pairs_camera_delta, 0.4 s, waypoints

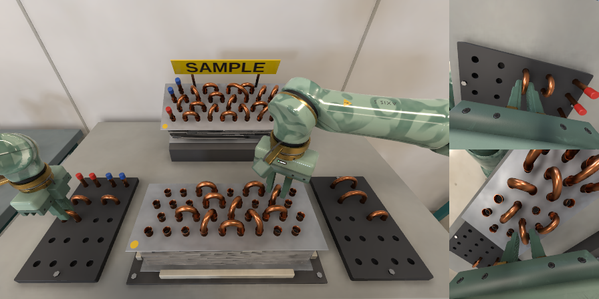R 119 90 461, 1 76 65, -87 -31 38, 22. L -416 164 531, 1 76 65, -2 -65 76, 12. Base. Head 0 41. Camera 525, 0 -76 -65

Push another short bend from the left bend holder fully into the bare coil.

R: position x=+10 y=-26 z=-21 rotation rx=-0.1 ry=+1.1 rz=+1.0 grip=+5 | L: position x=+5 y=-45 z=-40 rotation rx=+0.1 ry=+0.6 rz=+0.5 grip=-12 | base forward=+0 left=+0 turn_left=+0.0
